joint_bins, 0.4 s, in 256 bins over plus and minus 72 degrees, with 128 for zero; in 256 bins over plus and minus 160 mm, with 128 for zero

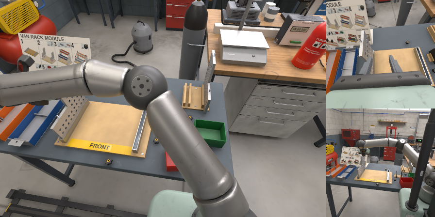R joints -41 55 67 71 -95 94 -77, 374 596 260, 73 0 -68, 0 -100 0, 48. Torso joints 587. Base. Camera 8 162 681, 62 9 -78, 14 -99 0

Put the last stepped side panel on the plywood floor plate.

127 129 128 127 128 128 128 111 128 128 55 128
